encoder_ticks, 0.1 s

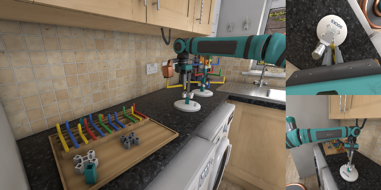R joints -10 10 76 -6 95 -73, 746 103 162, -2 -10 -99, -99 13 0, 11. Base. Camera 132 698 363, 85 -43 -31, -46 -89 -2
1930,2166,2917,1985,3129,1223,11,0,0,2048

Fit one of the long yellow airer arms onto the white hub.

1931,2163,2946,1981,3102,1219,0,0,0,2048
